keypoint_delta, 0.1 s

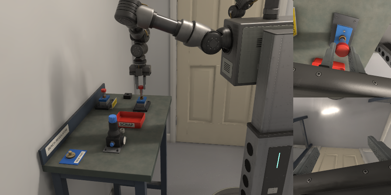R 512 376 1617, 0 100 0, -99 0 -10, 110. L -49 524 1385, -1 100 0, 98 1 -18, 29. Base. Camera 649, -1 39 92, 100 4 0

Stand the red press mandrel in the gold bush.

R500500500 L501502500471500506528501495 B500500500
